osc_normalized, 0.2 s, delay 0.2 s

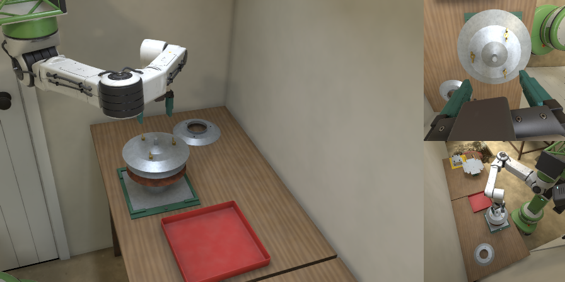R 634 -130 292, 0 0 -100, -99 15 0, 94. Base. Camera 5 -1142 1044, 54 61 -58, 78 -63 6

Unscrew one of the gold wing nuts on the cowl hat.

[0.000, -0.030, -0.022, -0.004, -0.005, -0.046, -1.00, 0.000, 0.000, 0.000]
